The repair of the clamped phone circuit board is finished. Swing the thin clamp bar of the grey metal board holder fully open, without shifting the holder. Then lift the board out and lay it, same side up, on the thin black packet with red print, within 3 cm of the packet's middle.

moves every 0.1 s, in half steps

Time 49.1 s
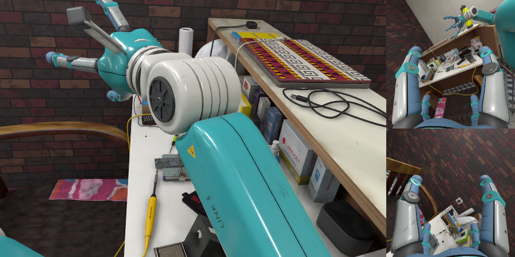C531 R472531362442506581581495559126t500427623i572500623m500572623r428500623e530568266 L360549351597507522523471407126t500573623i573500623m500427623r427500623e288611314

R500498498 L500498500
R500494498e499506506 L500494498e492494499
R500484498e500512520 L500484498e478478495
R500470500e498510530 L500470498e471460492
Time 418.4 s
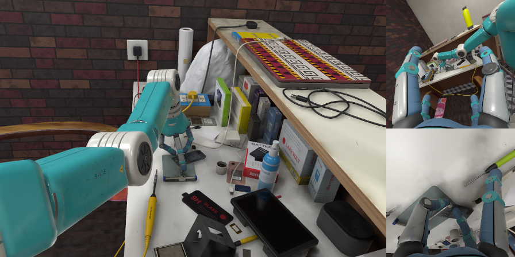C531 R500623434520598505596479519017t500484622i587500616m500515623r418500618e475577360 L360547352597507522523470407126t500573623i573500623m500427623r427500623e261590309

R502498500500518500500i505500496r488500491
R500498500500520500500i504500496r491500493
R500496500500520500500i506500495
R500500498
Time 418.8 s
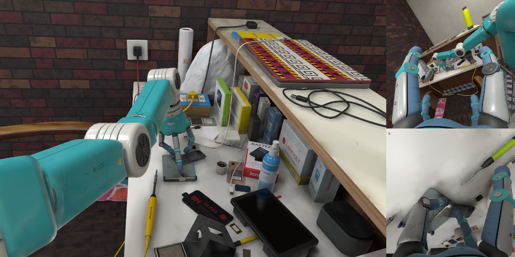C531 R500623434521598502598479505021t500483623i593500611m500517623r405500609e474574362 L360547352597507522523470407126t500573623i573500623m500427623r427500623e261590309

R500502498500504500500
hold
R500500498
R501498494
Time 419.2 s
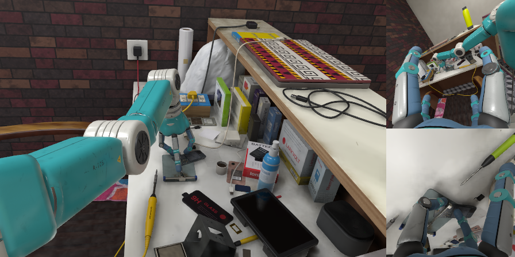C531 R500624434521598501598479503021t500483622i597500608m500517623r404500609e474573362 L360547352597507522523470407126t500573623i573500623m500427623r427500623e261590309

R501498492t500499501
R501498490
R501498490
R501500490
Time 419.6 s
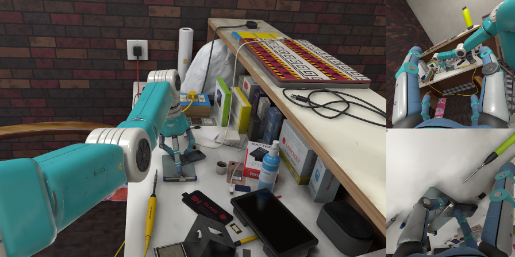C531 R501624433521598502598479503021t500483623i597500608m500517623r404500609e475577361 L360547352597507522523470407126t500573623i573500623m500427623r427500623e261590309

R501500488
R501500488
R501500488
R501500492498500500500
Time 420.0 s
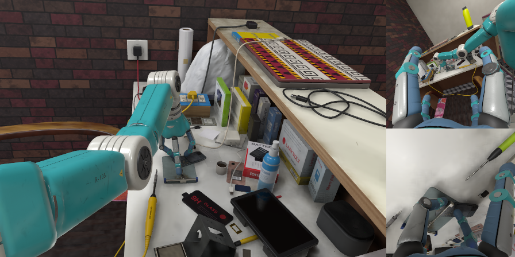C531 R501624431521598502598479503021t500483623i597500608m500517623r404500609e475580359 L360547352597507522523470407126t500573623i573500623m500427623r427500623e261590309

hold
R500498502t500498501
R499498510
R498496516
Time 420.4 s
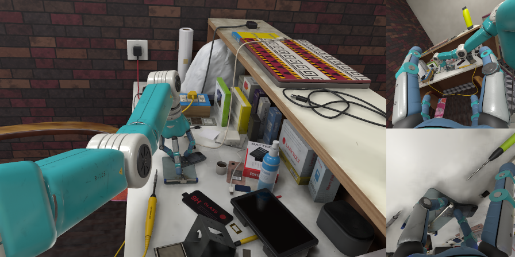C531 R500624431521598501598479503020t500483623i597500608m500517623r404500609e475578360 L360547351597507522523470407126t500573623i573500623m500427623r427500623e261590309

R498496514t500497501
R499496508t500497501
hold
Rt500498501
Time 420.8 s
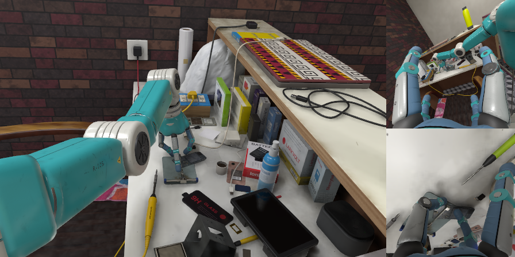C531 R500623434521598501598479503022t500481623i597500608m500517623r404500609e474574362 L360547352597507522523470407126t500573623i573500623m500427623r427500623e261590309

hold
R500498498t500504500m500496500
R501498494t500508497i499500501m500490496
R501496492502502500500t500518491i497500503m500476486r503500502
R501496490t500525483i494500505m500467474r505500505
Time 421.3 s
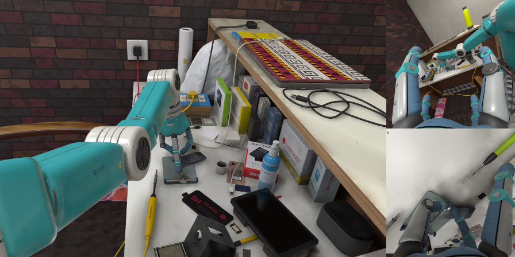C531 R500623433521598502598479502000t500493619i595500610m500503617r406500610e474576361 L360547352597507522523470407126t500573623i573500623m500427623r427500623e261590309

R499500490t500517488i494500505m500476482r505500504
Rt500509495i494500505m500488493r505500504
Rt500502499i495500504m500498499r505500504
Rt500491504i505500495m500511506r495500496
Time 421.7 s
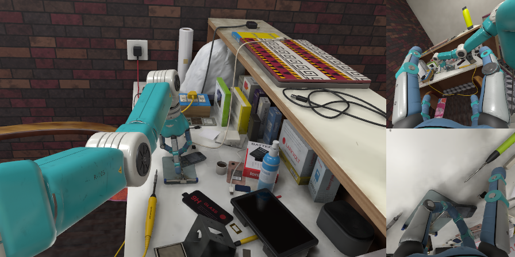C531 R500624432521598502598479502000t500493619i589500615m500502616r411500614e475578360 L360547352597507522523470407126t500573623i573500623m500427623r427500623e261590309

R502500498t500491504i504500496m500514507r493500494
Rt500494503i507500494m500508506
R502502498t500498502
R502504498
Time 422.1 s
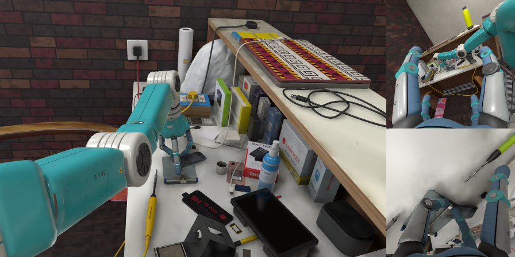C531 R500624432521598501598479502011t500487622i593500611m500511623r404500609e475578360 L360547352597507522523470407126t500573623i573500623m500427623r427500623e261590309

R500500498500502500500m500498501
R502502498498502500500m500497501
R502504498m500496500
R502504498m500494500
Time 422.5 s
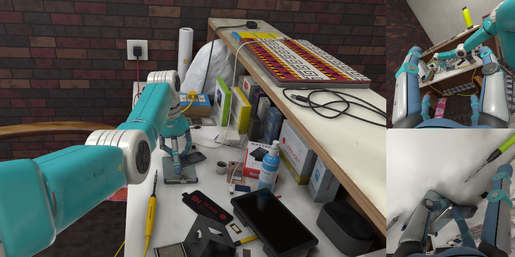C531 R500624432521598501598479502008t500488622i595500610m500509624r404500608e475577360 L360547351597507522523470407126t500573623i573500623m500427623r427500623e261590309

Rt500503499m500492496r500500501
Rt500514492i499500500m500477484r504500503
Rt500523484i497500503m500466469r505500504
Rt500524481i495500504m500465465r507500506
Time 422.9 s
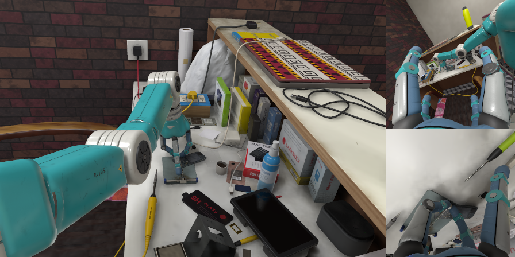C531 R501625432521598501598479502002t500490621i592500612m500506622r409500613e475577360 L360547352597507522523470407126t500573623i573500623m500427623r427500623e261590309

Rt500524482i495500504m500466466r505500504
Ri495500504r504500503
Rt500523483i495500503m500466467
Rr503500502
hold
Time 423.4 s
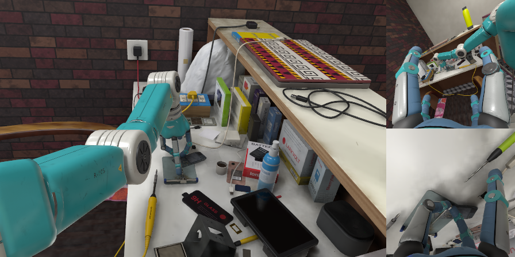C531 R501625432521598501598479502001t500491621i585500617m500506622r414500617e475577360 L360547352597507522523470407126t500573623i573500623m500427623r427500623e261590309

Ri495500503
hold
Ri494500503r502500501
hold
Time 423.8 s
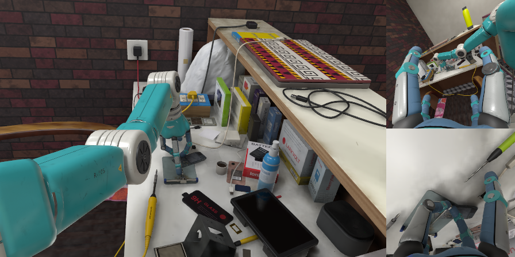C531 R501625432521598501598479502001t500491621i579500621m500506622r417500618e475577360 L360547352597507522523470407126t500573623i573500623m500427623r427500623e261590309

hold
Ri497500501r503500501
hold
Rr503500502
Rr504500502
hold
Rr502500501
Rr502500501
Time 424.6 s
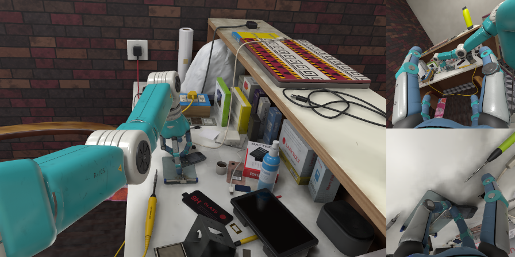C531 R501625432521598501598479502001t500491621i576500621m500506622r422500621e475577360 L360547352597507522523470407126t500573623i573500623m500427623r427500623e261590309

R498500500
R498500504
R499500506
R499500508500502500500
